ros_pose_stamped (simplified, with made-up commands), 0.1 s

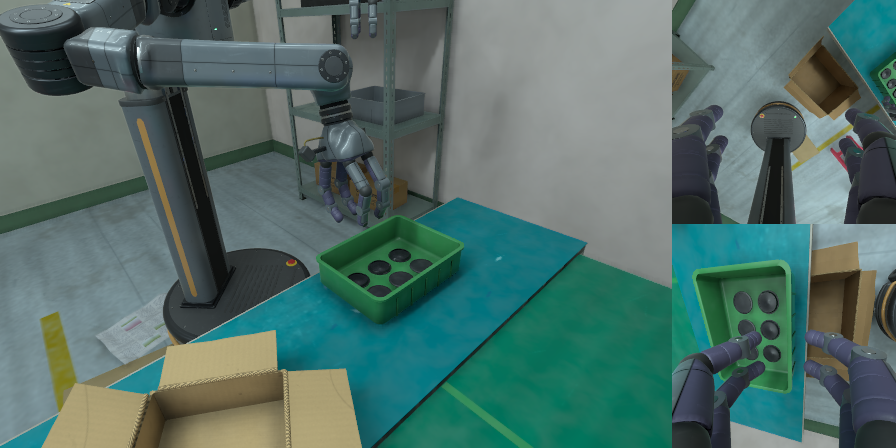R 525 -497 110, 18 -18 -97, -68 69 -26, 54, tips 22 -37 176, 22 36 176, -22 36 176, -22 -36 176. L 534 -44 409, 0 0 -100, 0 -100 0, 151, tips 22 88 176, 22 -88 176, -22 -88 176, -22 88 176. Camera 563 -1158 467, -11 86 -50, 99 9 -6
right_pose: {position: {x: 0.5247, y: -0.4972, z: 0.1102}, orientation: {x: -0.377, y: 0.917, z: -0.120, w: 0.050}}
right_gripper: {position: 0.0538}
right_thumb: {thumb_x: 0.0221, thumb_y: -0.0369, thumb_z: 0.1758}
right_index: {index_x: 0.0221, index_y: 0.0361, index_z: 0.1761}
right_middle: {middle_x: -0.0221, middle_y: 0.0361, middle_z: 0.1761}
right_ring: {ring_x: -0.0221, ring_y: -0.0361, ring_z: 0.1761}
left_pose: {position: {x: 0.5344, y: -0.0435, z: 0.4094}, orientation: {x: 1.000, y: 0.001, z: -0.001, w: 0.000}}
left_gripper: {position: 0.1513}
left_thumb: {thumb_x: 0.0221, thumb_y: 0.0876, thumb_z: 0.1759}
left_index: {index_x: 0.0221, index_y: -0.0876, index_z: 0.1759}
left_middle: {middle_x: -0.0221, middle_y: -0.0876, middle_z: 0.1759}
left_ring: {ring_x: -0.0221, ring_y: 0.0877, ring_z: 0.1759}

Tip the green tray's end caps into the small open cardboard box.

right_pose: {position: {x: 0.5250, y: -0.4973, z: 0.1104}, orientation: {x: -0.378, y: 0.917, z: -0.121, w: 0.049}}
right_gripper: {position: 0.0545}
right_thumb: {thumb_x: 0.0221, thumb_y: -0.0368, thumb_z: 0.1758}
right_index: {index_x: 0.0221, index_y: 0.0364, index_z: 0.1762}
right_middle: {middle_x: -0.0221, middle_y: 0.0364, middle_z: 0.1762}
right_ring: {ring_x: -0.0221, ring_y: -0.0364, ring_z: 0.1762}
left_pose: {position: {x: 0.5343, y: -0.0436, z: 0.4093}, orientation: {x: 1.000, y: 0.001, z: -0.001, w: 0.000}}
